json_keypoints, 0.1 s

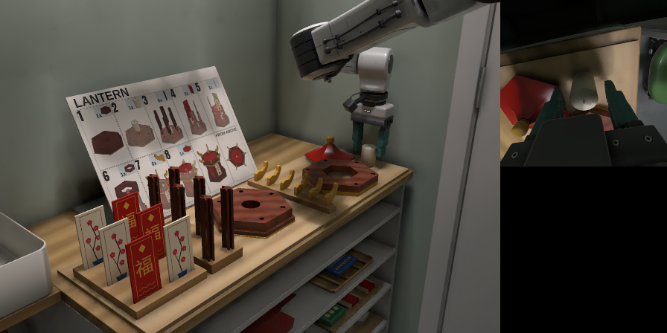R 704 -372 57, 0 0 -100, -100 0 0, 60. Base. Camera 91 784 527, 62 -69 -38, -75 -66 -1
{"arm": {"points": [704.1, -372.2, 177.2, 743.9, -372.1, 57.1, 663.9, -372.3, 57.3]}, "base": [0.0, 0.0, 0.000]}

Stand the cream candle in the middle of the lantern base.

{"arm": {"points": [703.9, -372.3, 172.4, 723.7, -372.3, 52.4, 683.7, -372.3, 52.5]}, "base": [0.1, -0.1, 0.000]}
